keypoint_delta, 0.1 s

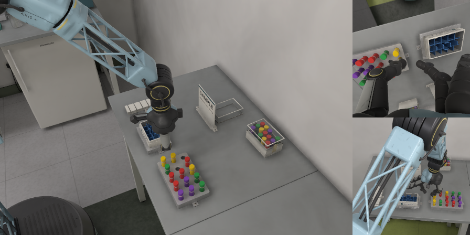R -82 805 744, -2 99 11, -12 -11 99, 24, tips 0 -24 176, 30 122 160, 0 23 178, -30 121 160. Base. Camera 910, -4 68 73, 100 5 0

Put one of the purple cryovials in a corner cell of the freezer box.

R519500459499500489513501499t500500500i500504496m500500500r500503497
